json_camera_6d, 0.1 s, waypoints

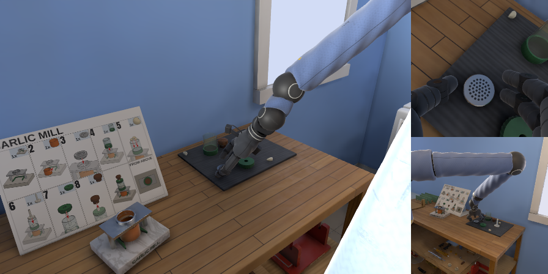R 63 97 1001, -49 58 65, 34 -56 75, 63, tips 0 -44 177, 15 42 178, -15 43 178. Base. Camera 583, -5 -89 -45
{"arm": {"position": [0.063, 0.097, 1.001], "rotation": [-0.803, -0.591, -0.072, 0.344, -0.560, 0.754], "gripper": 0.063, "thumb": [0.000, -0.044, 0.177], "index": [0.015, 0.042, 0.178], "middle": [-0.015, 0.043, 0.178]}, "base": [0.000, 0.000, 0.000]}

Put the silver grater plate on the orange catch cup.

{"arm": {"position": [0.063, 0.101, 1.003], "rotation": [-0.800, -0.596, -0.068, 0.353, -0.561, 0.749], "gripper": 0.062, "thumb": [0.000, -0.043, 0.177], "index": [0.015, 0.042, 0.178], "middle": [-0.015, 0.043, 0.178]}, "base": [0.000, 0.000, 0.000]}
